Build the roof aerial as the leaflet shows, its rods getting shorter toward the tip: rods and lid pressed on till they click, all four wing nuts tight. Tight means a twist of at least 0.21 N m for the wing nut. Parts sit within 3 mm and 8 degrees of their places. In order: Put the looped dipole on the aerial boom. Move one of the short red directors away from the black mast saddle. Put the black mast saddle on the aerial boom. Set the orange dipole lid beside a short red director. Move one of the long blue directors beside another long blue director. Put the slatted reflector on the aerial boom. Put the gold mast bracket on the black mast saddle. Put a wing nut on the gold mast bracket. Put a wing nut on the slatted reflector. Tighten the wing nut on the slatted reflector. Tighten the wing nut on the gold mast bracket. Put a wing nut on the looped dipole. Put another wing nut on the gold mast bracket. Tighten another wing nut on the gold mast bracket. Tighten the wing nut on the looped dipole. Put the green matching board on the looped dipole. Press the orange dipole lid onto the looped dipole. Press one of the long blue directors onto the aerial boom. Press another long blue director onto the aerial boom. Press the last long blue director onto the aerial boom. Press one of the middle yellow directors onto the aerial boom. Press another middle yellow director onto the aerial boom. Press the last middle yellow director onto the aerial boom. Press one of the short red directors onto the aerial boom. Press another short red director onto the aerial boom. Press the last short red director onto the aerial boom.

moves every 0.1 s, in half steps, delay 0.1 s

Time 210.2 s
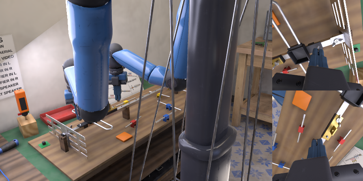C522 R472626531500600500400500501002e536587487 L431632499500600500403500475002e463584426

R478502512502412500500
R480506511500420500500
R483510507500434500500
R487512506500452502500
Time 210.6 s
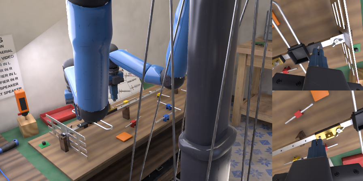C522 R467627534500600500419500441002e532586490 L431632499500600500403500475002e463584426

R493512505500470500500
R498510502500486500500
R498506500500494500500
hold
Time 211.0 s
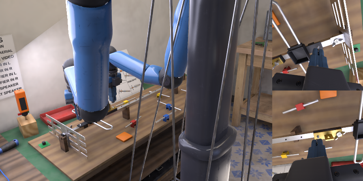C522 R465629534500600500432500426002e530585491 L431632499500600500403500475002e463584426

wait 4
L498500500
hold
hold
hold
L500500498500498500500
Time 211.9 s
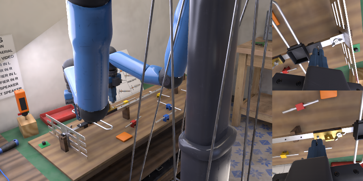C522 R465629534500600500433500426002e530585491 L431632499500600500403500475002e463584426

R502502498 L500502498
R502506498 L500504498
R500508498 L500508498
R500508498500498500500 L500510498
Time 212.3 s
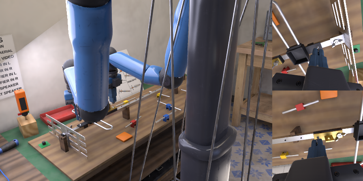C522 R465630534500600500433500426002e531585491 L431633499500600500403500474002e463584426

R500508498 L500510500
R500508500 L500508500
R500510500 L500508500
R500510500 L500510500
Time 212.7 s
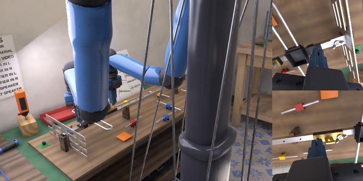C522 R465632534500600500433500425002e531585491 L431635499500600500403500474002e463584426

R500508500 L500510500
R500508500 L500508500
R500506500 L500506500
R500506500
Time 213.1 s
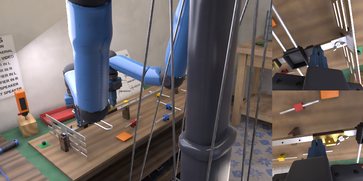C522 R465634534500600500433500425002e531585491 L431638499500600500403500474002e463584426

hold
L498502498500498500500
hold
hold
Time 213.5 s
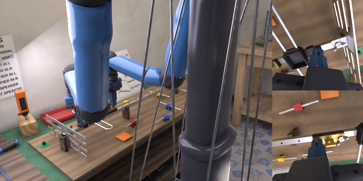C522 R465635534500600500433500425002e531585490 L431638499500600500404500474002e463584426

R502498500500532500514 L498500500500532500514
R502496502500566500505 L498498500500566500505
R500496502500590498500 L498498500500590502500
R500496500500606500500 L500498500500606502500
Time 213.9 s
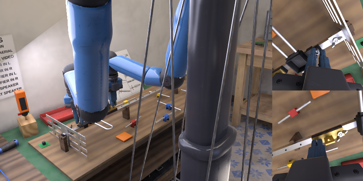C522 R465635534500600500413500451002e532586490 L431638499500600500400500506016e463584426

R500496500500614500500 L502498500500612500500
R502498500500614500497 L500498502500614500500
R500498500500614500500 L500500502500614500500
R500498500500616500504 L500500500500614500497
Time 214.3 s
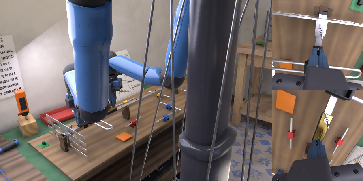C522 R465634534499600500406500534002e531585490 L431637499500600500440500580005e463584426

R500498500500616500500 L500500500500616500500
R502498500500614500500 L500500500500616500504
R502498500500614500500 L502500500500614500500
R500500500500614500500 L502500498500614500500
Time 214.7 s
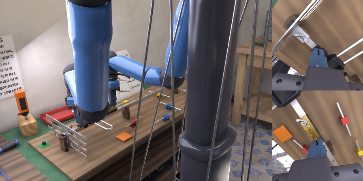C522 R465634534499600500466500594003e532586490 L431637499500600500523500597002e463584426

R500500500500616500500 L500500498500616500500
R500500500500614500500 L500500498500614500500
R500500500500614500500 L500500498500614500500
R500500500498614500500 L500500498500614500500
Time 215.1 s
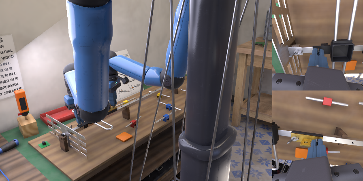C522 R465634534500600500551500586003e532586490 L431637499500600501589500545004e463584426

R500500500498614500500 L498500498500614502500
R500500500500614500500 L498500500500614502500
R500500500500614500500 L500500500500614500500
R500500500500614500500 L500500500500614500500
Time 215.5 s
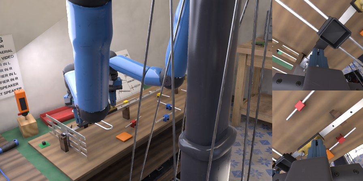C522 R465634534500600500599500516003e531585490 L431638499500600500592500460004e463584425

R500500500500616500500 L500500500500614502500
R502500500500616500500 L500500500500614502500
R504500501500614500500 L500500500500616500500
R506500503500614500500 L500500500500616500500
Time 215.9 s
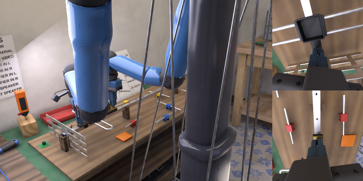C522 R465634534500600500575500434003e531585490 L431638499500600500528500404004e463584426

R506500501500614500500 L500498500500614500500
R509500497500614500500 L500498498500614502500
R507500495500614500500 L500500498500614502500
R505498493500608500500 L500500498500606500500
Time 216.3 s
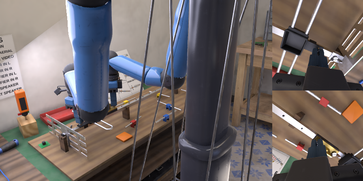C522 R466634534500600500498500400003e532586490 L431638499500600500444500417004e463584426

R505498495500566500500 L500500498500566500500
R502500498500522498500 L498500498500524500500
R500500500500504498500
hold
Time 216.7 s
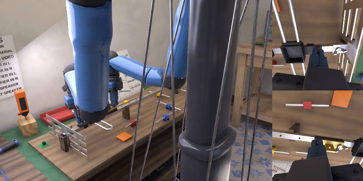C522 R467634533500600500458500409003e533586489 L431638499500600500415500447004e463584426

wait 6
R500498500500500500515 L500500500500498500515
hold
hold
hold
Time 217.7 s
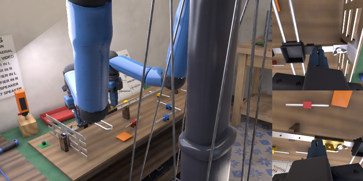C522 R467634533500600500458500409003e533586490 L431638499500600500416500446012e463584426

hold
hold
R500488498 L500490498
R500464498 L500476498
